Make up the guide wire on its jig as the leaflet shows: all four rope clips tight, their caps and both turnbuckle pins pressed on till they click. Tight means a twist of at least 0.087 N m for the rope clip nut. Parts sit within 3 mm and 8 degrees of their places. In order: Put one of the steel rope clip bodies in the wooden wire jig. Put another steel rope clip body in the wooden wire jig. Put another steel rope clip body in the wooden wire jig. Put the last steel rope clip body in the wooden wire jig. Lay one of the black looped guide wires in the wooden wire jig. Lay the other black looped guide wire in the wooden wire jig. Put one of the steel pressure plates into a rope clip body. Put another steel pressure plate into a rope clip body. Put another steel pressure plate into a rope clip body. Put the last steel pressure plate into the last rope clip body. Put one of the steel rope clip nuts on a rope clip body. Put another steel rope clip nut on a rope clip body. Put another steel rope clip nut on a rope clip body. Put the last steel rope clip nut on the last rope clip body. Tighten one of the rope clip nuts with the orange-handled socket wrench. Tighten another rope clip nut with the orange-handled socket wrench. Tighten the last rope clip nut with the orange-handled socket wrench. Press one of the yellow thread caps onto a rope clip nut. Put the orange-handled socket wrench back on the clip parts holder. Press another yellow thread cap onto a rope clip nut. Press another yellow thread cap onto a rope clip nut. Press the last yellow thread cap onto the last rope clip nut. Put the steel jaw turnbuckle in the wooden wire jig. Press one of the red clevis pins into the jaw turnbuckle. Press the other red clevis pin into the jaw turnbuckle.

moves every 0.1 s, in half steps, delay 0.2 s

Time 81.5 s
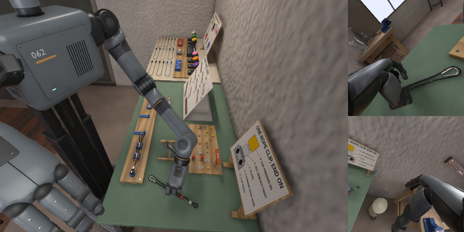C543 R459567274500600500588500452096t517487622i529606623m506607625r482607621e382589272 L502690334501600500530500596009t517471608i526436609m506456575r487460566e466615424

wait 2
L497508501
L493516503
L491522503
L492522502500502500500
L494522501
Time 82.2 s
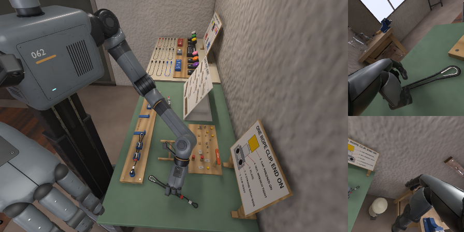C543 R459567274500600500588500452096t517487622i529606623m506607625r482607621e382589272 L501692334501600500530500596009t517471608i526436609m506456575r487460566e466616424

L498520499
L500520500
L500518500
L500514500
L500508500
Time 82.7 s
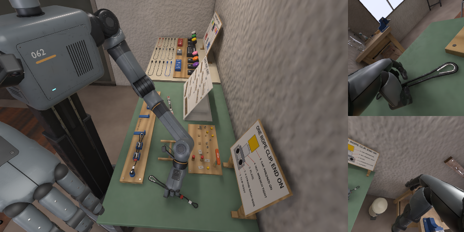C543 R459567274500600500588500452096t517487622i529606623m506607625r482607621e382589272 L500698334501600500530500595009t517471608i526436609m506456575r487460566e465615421

L500504500
hold
hold
Lt500496500i500505500
hold
hold
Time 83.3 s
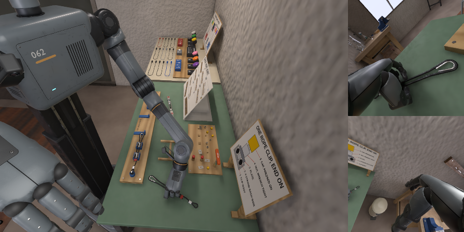C543 R458567274500600500588500452096t517487622i529606623m506607625r482607621e382589272 L500700334501600500530500595009t517471607i526436609m506456575r487460566e465615420

Lt500498500i500504500
Lt500502500i500501500
Lt500499499i500502499m500500498r500500498
Lm500500497r500500497
Lt501496499i500504499
Lm500500497r500500497
Lm500500497r500500497
